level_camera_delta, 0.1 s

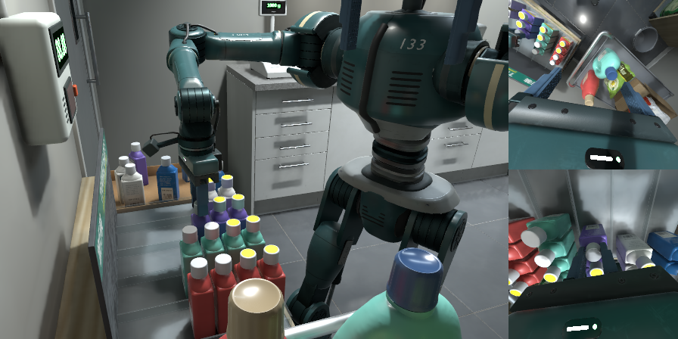R -105 397 675, 0 100 -1, -43 0 90, 26. L 151 49 422, 0 100 0, 67 0 -74, 110. Base. Camera 529, 1 42 91, 100 -1 0

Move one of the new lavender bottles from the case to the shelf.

R500501501500500500515 L500500500
